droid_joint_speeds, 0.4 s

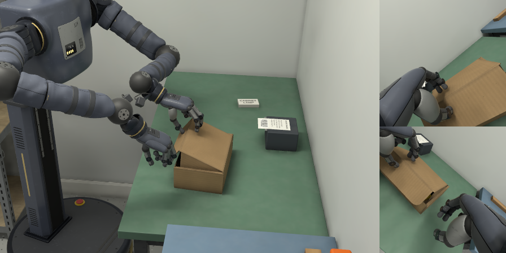R joints 103 57 -124 105 80 -30 27, 548 -223 935, -5 9 -99, 88 48 0, 24, tips 15 27 125, 24 67 125, 6 66 125, -10 41 66, -21 39 59. L joints 57 11 -79 101 -1 -100 86, 560 -13 938, 35 8 -93, -91 -19 -36, 37, tips 14 -19 124, 24 -71 125, 6 -71 125, -10 -41 63, -22 -40 57. Torso joints 721. Base. Camera 1111 -1336 1785, -33 80 -50, 92 39 2

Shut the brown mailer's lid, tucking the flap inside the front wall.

[0.00, 0.00, 0.00, 0.00, 0.00, 0.00, 0.00, 0.75, 0.000, 0.000, 0.000, 0.000, 0.000, 0.000, 0.000, 0.000, 0.000, 0.000, 0.000, 0.000, 0.000, 0.000, 0.000, -0.11, -0.02, -0.25, -0.02, -0.44, -0.02, 0.20, 0.59, 0.001, 0.001, 0.002, 0.000, 0.000, 0.000, 0.000, 0.000, 0.000, 0.000, 0.000, 0.004, 0.000, 0.002, 0.000, 0.000, 0.000, 0.000, 0.000]
